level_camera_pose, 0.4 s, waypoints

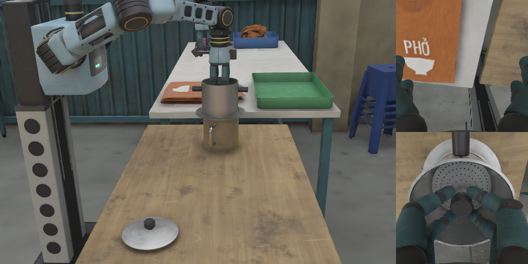R 63 349 1326, 0 100 0, 16 0 99, 14, tips 19 -16 131, 19 14 130, -19 15 131, -19 -13 130. L 18 288 1657, 2 100 2, 5 2 -100, 112, tips 19 79 123, 19 -79 124, -19 -78 124, -19 78 124. Base. Camera 557, -1 36 93, 100 3 0
R516587581500600500516500599014t500500500i500500500m500500500r500500500 L504572664502600502505502400112t500500500i500500500m500500500r500500500 B500500500

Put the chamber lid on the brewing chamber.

R516587581500600500517500599024t500496500i500507501m500506501r500492501 Li500499500
